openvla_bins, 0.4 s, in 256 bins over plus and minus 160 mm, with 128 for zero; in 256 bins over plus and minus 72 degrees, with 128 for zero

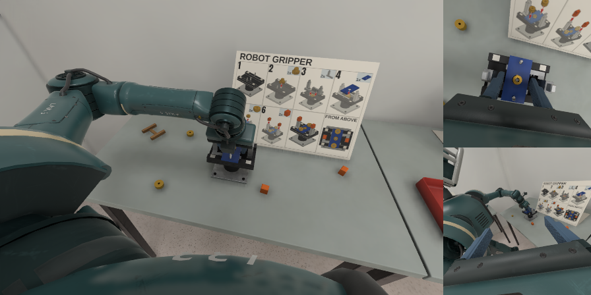R 390 110 62, -72 -33 60, 68 -48 55, 110. L 32 0 555, 9 35 93, 97 17 -16, 53. Base. Head 33 45. Camera 484, 0 -71 -70

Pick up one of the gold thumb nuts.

128 128 128 128 128 128 255 116 92 88 125 126 126 123 128 128 128 128 128
